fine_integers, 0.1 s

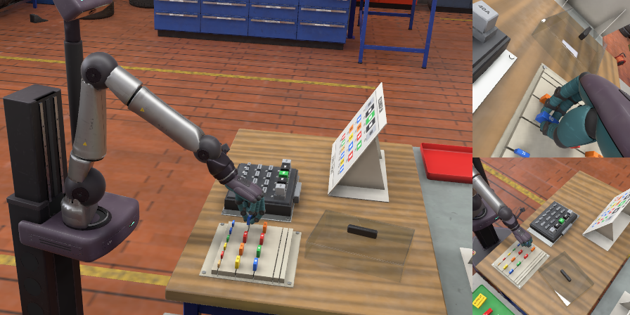R 523 120 51, 4 1 -100, 97 22 4, 3, tips 15 38 124, 23 57 125, 4 55 125, -10 40 61, -21 40 55. Base. Camera 1057 -1339 935, -34 85 -41, 92 38 3
52254,11964,5088,19444,24314,454,306,1490,3783,12428,2303,5656,12520,381,5522,12519,-1009,4015,6076,-2132,3967,5501,0,0,0

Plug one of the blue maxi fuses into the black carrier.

51658,15492,9012,19444,24312,450,0,1815,6357,11306,2100,4428,12021,499,4251,11843,-1010,4069,5800,-2027,4067,5397,-2,-1,0
